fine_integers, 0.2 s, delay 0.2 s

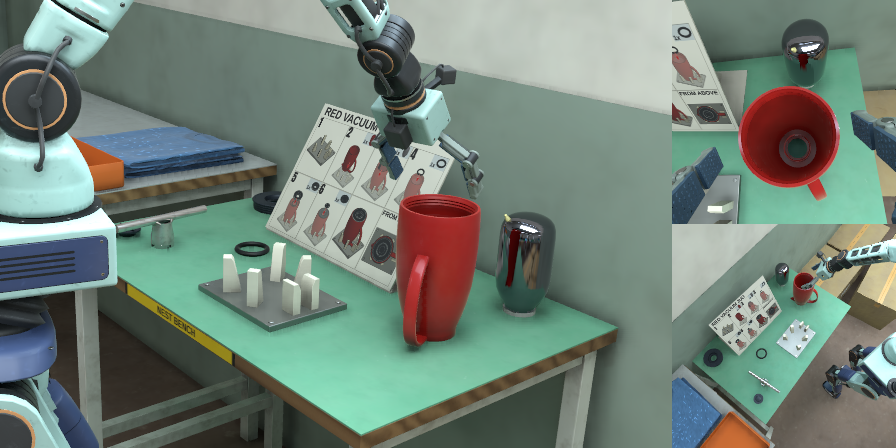R 644 32 982, 52 24 -82, 42 -91 1, 138. Base. Camera -155 -1174 1391, 44 84 -32, 89 -45 5
64405,3239,98155,-28168,-6272,-8810,13797,0,0,0

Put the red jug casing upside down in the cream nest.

64687,3481,97107,-28214,-6276,-8920,13797,4,-17,-1
